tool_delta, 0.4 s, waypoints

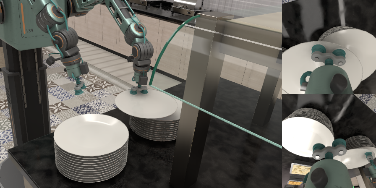R -183 434 886, 27 96 -4, 4 3 100, 40. L 32 501 1046, 0 100 8, 95 -2 31, 0. Camera 657, 4 44 90, 100 -8 0

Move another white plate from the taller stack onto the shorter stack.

R540508464503477514500 L526533515503499466500
